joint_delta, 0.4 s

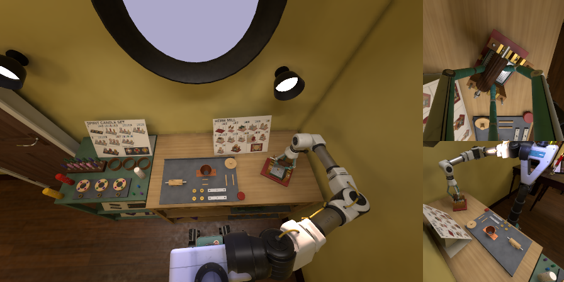R joints 56 72 -67 71 -97 78 32, 505 -539 120, 0 0 -100, -84 55 0, 50, tips 0 -29 200, 27 17 200, -29 15 200. Torso joints 522. Base. Camera 45 -19 1184, 54 -4 -84, -8 -100 -1

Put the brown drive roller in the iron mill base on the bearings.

R489497499493505485490486t500523493i500483498m499486498
